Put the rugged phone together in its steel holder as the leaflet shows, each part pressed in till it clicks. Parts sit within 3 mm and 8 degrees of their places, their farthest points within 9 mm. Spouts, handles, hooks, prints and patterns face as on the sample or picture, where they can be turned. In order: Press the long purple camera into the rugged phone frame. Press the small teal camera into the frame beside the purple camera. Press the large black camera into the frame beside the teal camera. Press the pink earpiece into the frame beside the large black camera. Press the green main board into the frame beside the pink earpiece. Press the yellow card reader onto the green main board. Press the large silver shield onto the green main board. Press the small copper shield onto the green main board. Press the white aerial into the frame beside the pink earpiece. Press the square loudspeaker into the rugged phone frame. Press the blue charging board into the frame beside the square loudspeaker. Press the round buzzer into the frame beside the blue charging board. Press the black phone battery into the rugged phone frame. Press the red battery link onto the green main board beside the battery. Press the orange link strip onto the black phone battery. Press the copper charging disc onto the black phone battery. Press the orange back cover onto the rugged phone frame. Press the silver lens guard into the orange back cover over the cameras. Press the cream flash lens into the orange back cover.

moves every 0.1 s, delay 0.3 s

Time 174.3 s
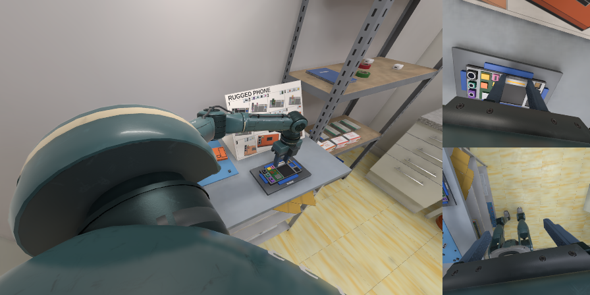C542 R579549242500600500554500416110e603505172 L563630369502600499590499544043e490567351 E558543

L499517500
L499517500
L499516500
L499512500
L499507500
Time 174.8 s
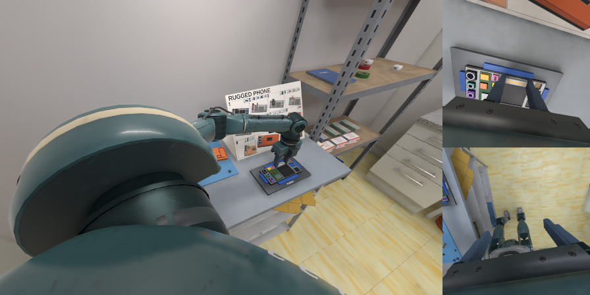C542 R579549242500600500554500416110e604505173 L564631370502600500590498544043e491567351 E558543

L499504500
L499502500
hold
hold
L500501500500500501510
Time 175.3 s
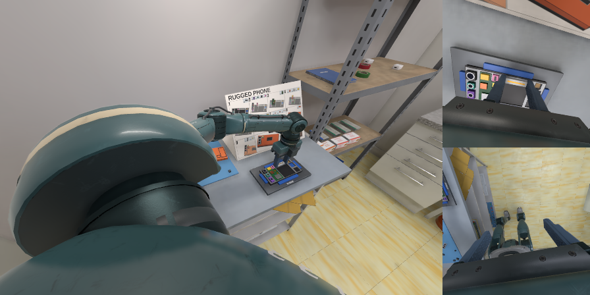C542 R579549242500600500554500416110e603505173 L563630369502600499590499544043e490567351 E558543

L500501500500500501504
L500500500
L499498500
L499492500
L496485499e494491505
L483481496500501500500
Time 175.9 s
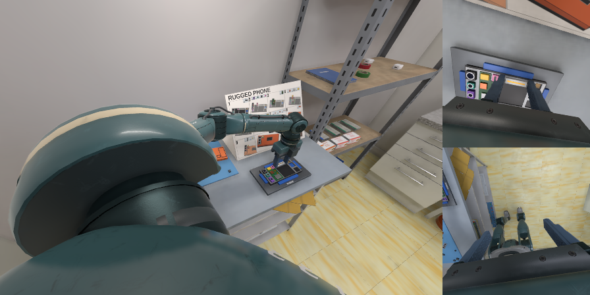C542 R579549242500600500554500416110e603505172 L563631369501600500590499544047e491567351 E558543

L466481493
L448488493499503500500
L438495494499504500500
L432499496499505500500
L430500498499506500500
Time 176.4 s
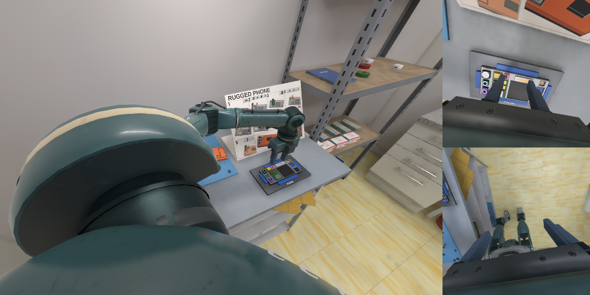C542 R579549242500600500554500416110e603505172 L554623367501600500590499543047e476562355 E558543

L430500500500506500500
L430500502500506501500
L431500502500506501500
L432500502499506500500
L432499501499507500500
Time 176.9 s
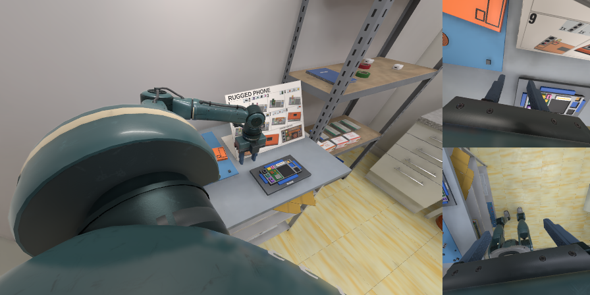C542 R579549242500600500554500416110e603505172 L518622366501600500594499534047e443547352 E558543

L431499500500506500500e468454475
L431499498500506501500
L432499494500506500500
L433500489500506500500
L434500484500506500500
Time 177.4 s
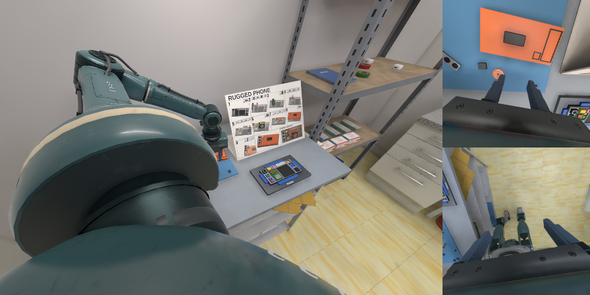C542 R579549242500600500554500416110e603505172 L482623366501600500597499523047e424523340 E558543

L436499478500506501500e487471470
L437499472500507501500e487475468
L441499465500507500500e488478468
L446500460500506500500e490481469
L452503455500506500500e492485473
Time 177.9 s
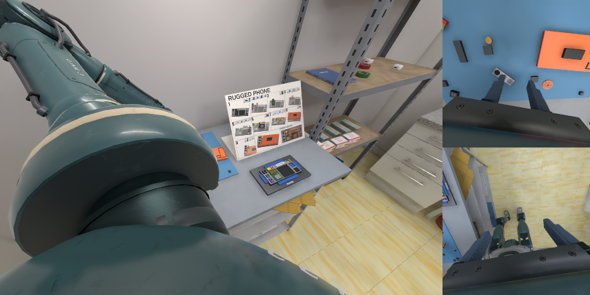C542 R579549242500600500554500416110e603505172 L448622358501600500599499512047e416505325 E558543

L459507454500505501500e493491478
L468510459499504501500e495496487
L477512466499503500500
L486511478
L493510489
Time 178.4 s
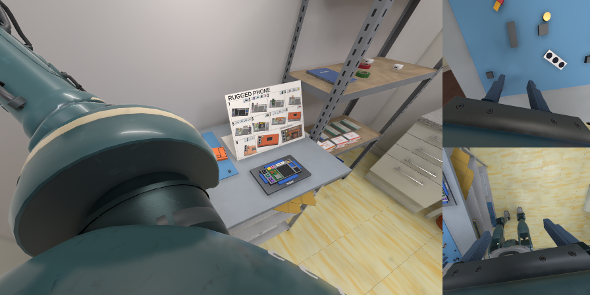C542 R579549242500600500554500416110e603505172 L423624336501600501600499502047e412499312 E558543

L497507496
L498504498
hold
hold
hold
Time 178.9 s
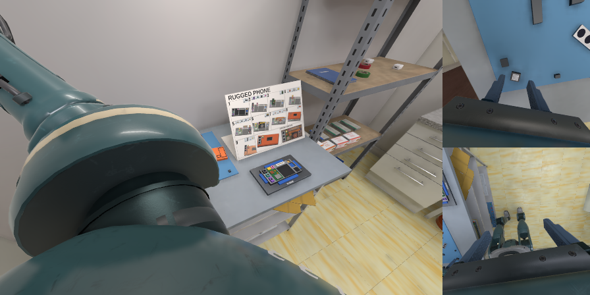C542 R579549242500600500554500416110e603505172 L418629328501600500600499500047e411501313 E558543

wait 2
L500506501500500500487
L500511501
L500513501
L500511500
L500507500
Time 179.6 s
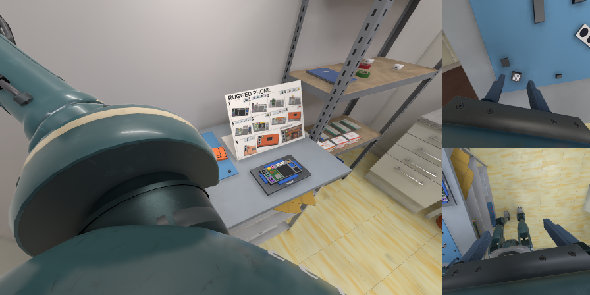C542 R579549242500600500554500416110e603505172 L417631328501600500600499500040e410503313 E558543

L500504500
L500502500
hold
hold
hold
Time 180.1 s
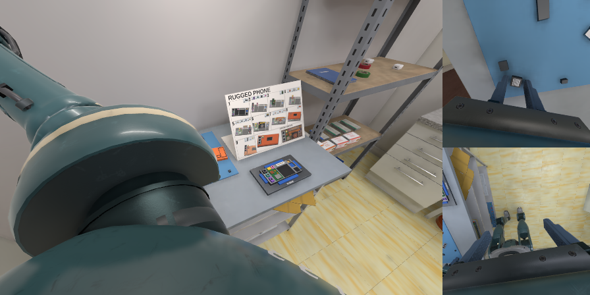C542 R579549242500600500554500416110e603505172 L418635328501600500600499500034e408507313 E558543

L500500500500500501466
hold
L500500500500500500500
hold
hold
hold
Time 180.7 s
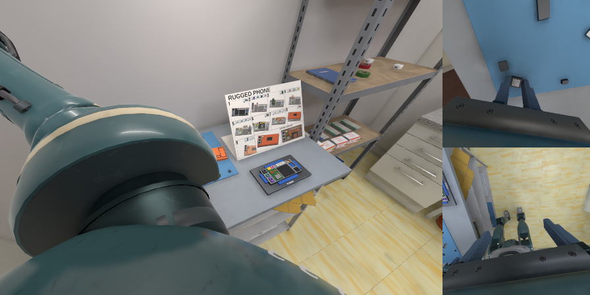C542 R579549242500600500554500416110e603505172 L417635328500600500600500500021e408507313 E558543

L500496500
L500489500
L506480502
L517473505500501500500
L533472510500503500500
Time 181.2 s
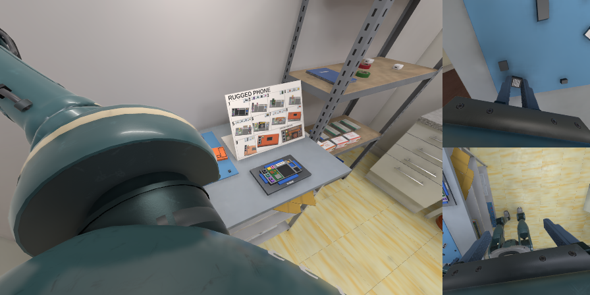C542 R579549242500600500554500416110e603505172 L418633328500600500600500500021e409505313 E558543

L549478515500506500500
L559487519500509499500
L563495520500512499500
L564500519500514500500e501525528
L565501518500514500500e504532533
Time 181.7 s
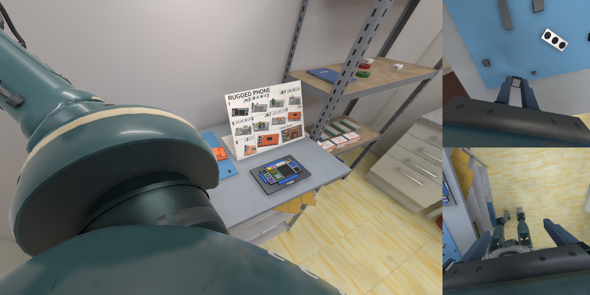C542 R579549242500600500554500416110e603505173 L436621334500600500600500492021e414498314 E558543

L565501518500514499500e509535536
L565501517500514499500e515538538
L565501516501514499500e518541537
L565501515501514500500
L565501515500515500500
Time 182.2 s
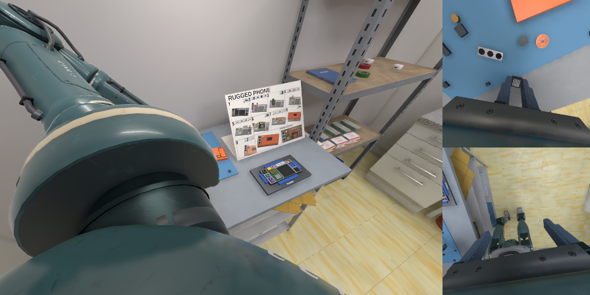C542 R579549242500600500554500416110e603505172 L470621343500600500594500467021e417514331 E558543

L565501514500515500500
L566500514500514499500
L567500513500514499500
L566501512500514500500
L566501511501514500500
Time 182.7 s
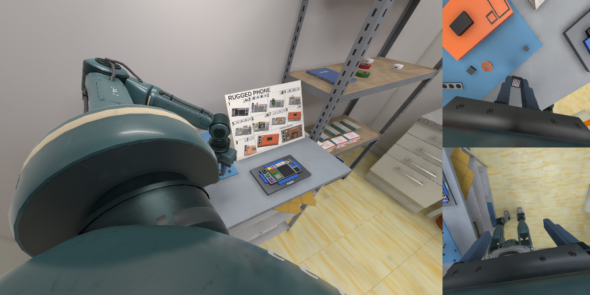C542 R579549242500600500554500416110e603505172 L504621351501600500583500444021e434538349 E558543

L566501510501514500500e559530510
L566500509500515499500e562522506
L567500509500515499500
L566501509501514499500
L565501508501513500500
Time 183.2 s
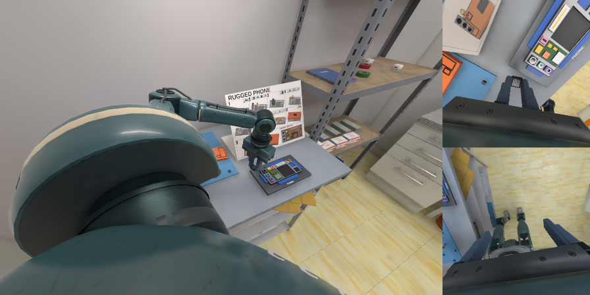C542 R579549242500600500554500416110e603505172 L538621357500600500566499424021e464556356 E558543

L562502507501512500500
L556505506501510499500
L545509505501507499500
L530511504
L516512502
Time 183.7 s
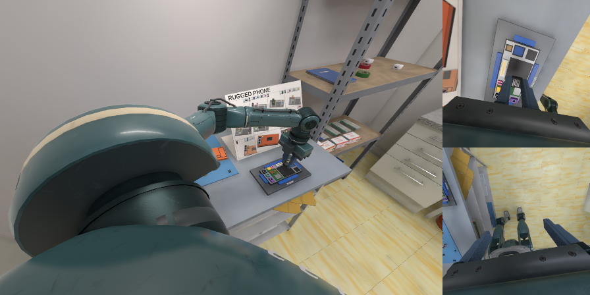C542 R579549242500600500554500416110e603505172 L571622361500600499547499412021e497562351 E558543

L506509502
L502506501
L501503501500501500500
hold
hold
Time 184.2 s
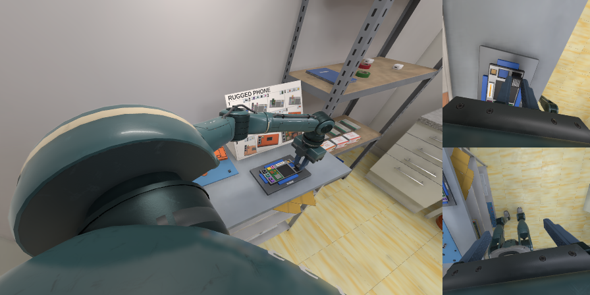C542 R579549242500600500554500416110e603505172 L580626362501600500544500410021e507563346 E558543

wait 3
L500504500
L500508500
L500509500
L500506500
L500505500
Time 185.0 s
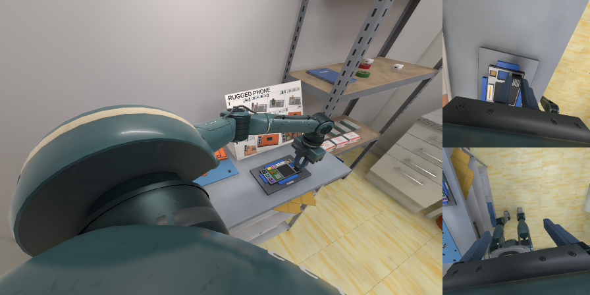C542 R579549242500600500554500416110e603505172 L580628362500600500544500410021e507564345 E558543

L500505500
L500507500
L500510500
L500513500
L499517500
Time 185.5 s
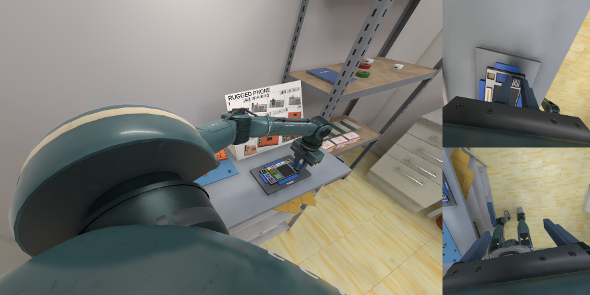C542 R579549242500600500554500416110e604505173 L580630363501600500544500410021e508565345 E558543

hold
hold
L500511500
L500506500
L500504500
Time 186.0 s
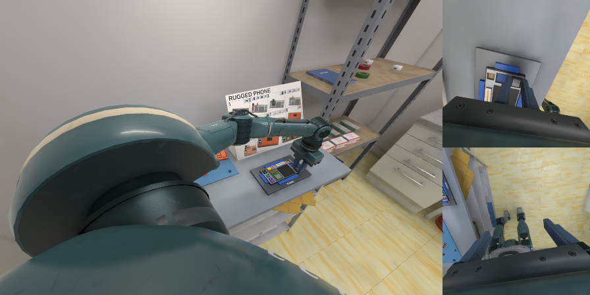C542 R579549242500600500554500416110e604505173 L581631363501600500544500410021e509565345 E558543

L500502500
hold
hold
L500501500500500500513
L500500500
hold
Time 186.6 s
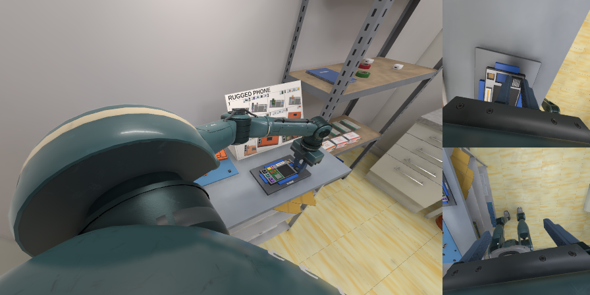C542 R579549242500600500554500416110e603505173 L580630363501600500544500410021e508565345 E558543

L500497500e501495502
L500491500
L496485501
L482482502
L465481503
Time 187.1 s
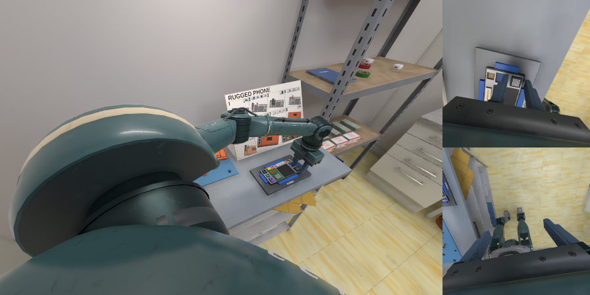C542 R579549242500600500554500416110e603505172 L580629362501600500544500410034e507563345 E558543

L447488503
L436495502499501500500
L431500499
L430500497499502501500
L431500495e435479504
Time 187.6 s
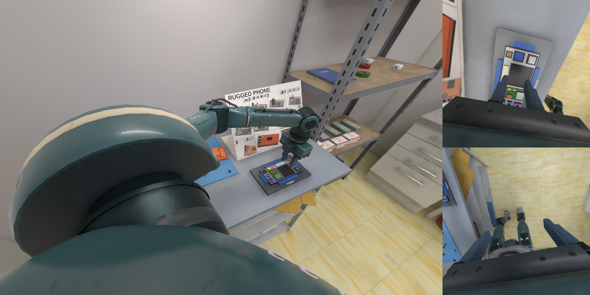C542 R579549242500600500554500416110e603505172 L560622363501600501543500410034e485561354 E558543

L431500494500502500500
L430501493500502500500
L431501492499502501500
L432500492499502501500
L432499492
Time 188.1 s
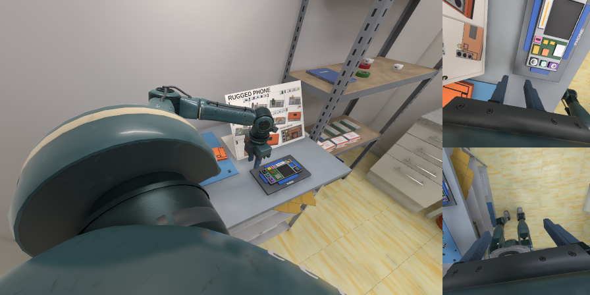C542 R579549242500600500554500416110e603505172 L524622361501600501540501408034e451550355 E558543

L431499493500502500500
L431500493
L431500495499502500500e467455468
L431499497499502500500e472459466
L432499499500502500500e479464467
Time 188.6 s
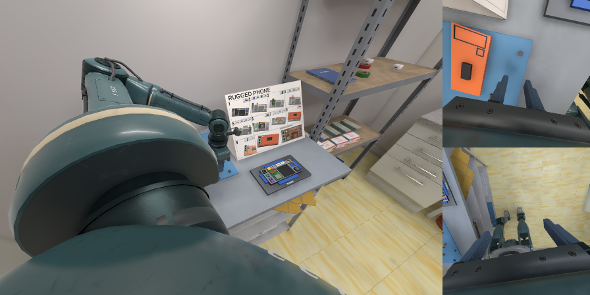C542 R579549242500600500554500416110e603505172 L489622357501600501537501407034e426528343 E558543

L431500501e483467468
L432500504500502500500e487474471
L432499507e488482474
L431499511500502501500e487491476
L433500515500502501500e486501479
